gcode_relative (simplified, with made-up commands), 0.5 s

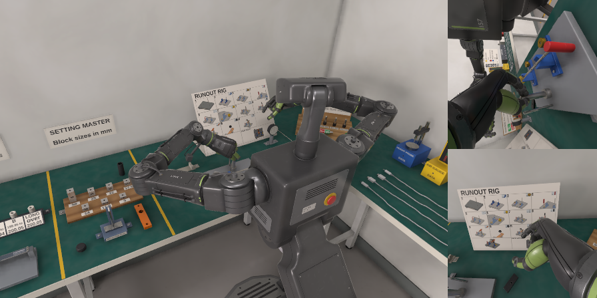R 500 -228 202, 17 62 -76, 96 -27 0, 33, tips 15 14 124, 15 80 126, 6 43 74, -10 40 66, -21 39 59. L 406 7 99, 29 -65 -70, 91 41 -1, 5, tips 18 -37 123, 23 -54 123, 11 -59 125, -10 -43 56, -22 -42 51. Base. Camera -509 584 882, 71 -41 -57, -49 -87 2

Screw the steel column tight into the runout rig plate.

T1 G91 G1 X0.3 Y0.4 Z-0.1 A0.0 B0.0 C0.0 S32.9
T2 G91 G1 X0.3 Y0.3 Z-0.1 A0.0 B0.0 C0.0 S0.0
T2 M100 (thumb) -0.2 24.7 12.9
T2 M100 (index) 2.4 -12.2 6.4
T2 M100 (middle) 3.1 -16.0 9.9
